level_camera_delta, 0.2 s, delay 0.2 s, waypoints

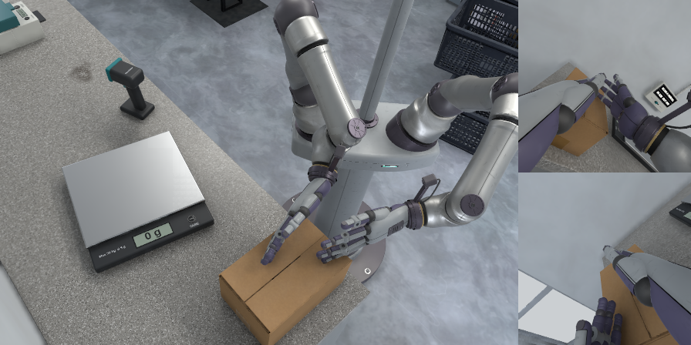R 150 795 393, 36 26 -90, -93 17 -32, 34, tips 61 114 82, 34 159 105, 5 170 110, -22 160 106. L 192 808 503, -83 16 53, 53 -3 85, 34, tips 61 -114 82, 33 -159 106, 6 -170 111, -22 -162 104. Camera 973, 2 81 59, 100 -3 0

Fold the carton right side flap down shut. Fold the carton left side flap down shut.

R464488521500498499499t500501500i500500500m500500500r500500499 L520487463500500498501t500500500i500501500m500500500r500502501
